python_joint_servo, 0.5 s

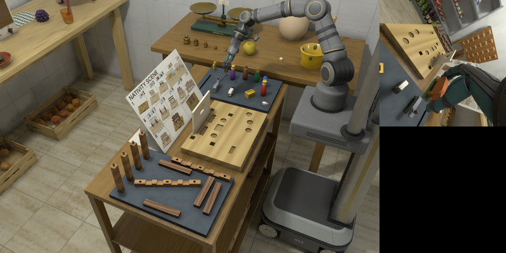R joints 48 39 44 86 16 60 -116, 538 -27 200, 29 1 -96, 0 100 1, 66, tips 13 -1 105, 17 78 105, 3 79 105. Torso joints 525. Base. Camera 35 1281 1052, 37 -65 -67, -89 -45 -5
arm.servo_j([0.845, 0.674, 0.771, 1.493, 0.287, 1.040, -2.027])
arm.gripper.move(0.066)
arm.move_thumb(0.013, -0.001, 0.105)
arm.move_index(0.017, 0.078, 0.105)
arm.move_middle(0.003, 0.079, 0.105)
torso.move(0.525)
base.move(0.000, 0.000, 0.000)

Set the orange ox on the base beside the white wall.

arm.servo_j([0.713, 0.508, 0.872, 1.743, 0.375, 0.802, -1.862])
arm.gripper.move(0.052)
arm.move_thumb(0.013, 0.003, 0.105)
arm.move_index(0.017, 0.077, 0.106)
arm.move_middle(0.003, 0.077, 0.105)
